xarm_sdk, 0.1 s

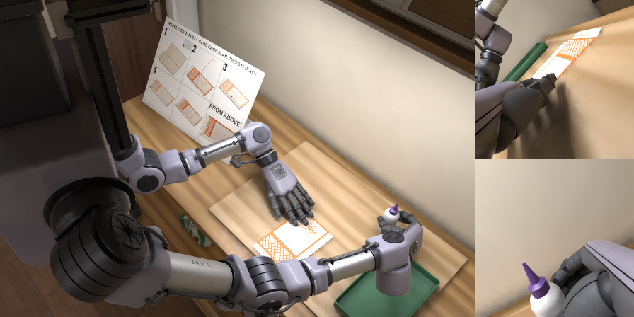R 706 -108 65, 13 88 -46, 99 -15 0, 31, tips 16 21 124, 22 67 126, 5 68 125, -12 43 56, -28 40 51. L 492 84 -24, 15 -18 -97, -14 97 -20, 30, tips 56 -103 74, 30 -143 97, 5 -153 102, -20 -145 98, -44 -120 88. Base. Camera 100 -573 1033, 24 62 -75, 93 -37 0
right.set_servo_cartesian([705.7, -108.3, 64.8, -179.9, -62.4, 81.6])
right.set_gripper_position(277)
right.move_thumb(15.6, 21.2, 124.5)
right.move_index(22.2, 66.7, 125.5)
right.move_middle(5.0, 68.2, 125.1)
right.move_ring(-11.8, 42.7, 55.5)
right.move_little(-27.7, 39.8, 51.0)
left.set_servo_cartesian([492.4, 84.1, -23.6, -168.2, 7.1, -170.3])
left.set_gripper_position(264)
left.move_thumb(55.8, -103.5, 74.2)
left.move_index(30.3, -143.2, 97.0)
left.move_middle(5.0, -153.5, 102.0)
left.move_ring(-20.1, -144.8, 97.6)
left.move_little(-43.8, -120.1, 88.1)
base.move(0.0, 0.0, 0.0)

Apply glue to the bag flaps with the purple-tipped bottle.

right.set_servo_cartesian([704.8, -108.3, 64.2, -179.8, -62.4, 81.5])
right.set_gripper_position(266)
right.move_thumb(15.6, 20.2, 124.5)
right.move_index(22.2, 67.7, 125.5)
right.move_middle(5.0, 69.2, 125.1)
right.move_ring(-11.7, 42.8, 55.4)
right.move_little(-27.4, 39.5, 51.4)
left.set_servo_cartesian([490.1, 86.5, -29.5, -170.3, 7.0, -170.5])
left.set_gripper_position(133)
left.move_thumb(55.9, -103.5, 74.1)
left.move_index(29.3, -136.4, 104.1)
left.move_middle(5.0, -147.5, 107.0)
left.move_ring(-19.7, -144.2, 97.1)
left.move_little(-44.7, -121.6, 85.6)
base.move(-0.2, 0.0, 0.0)
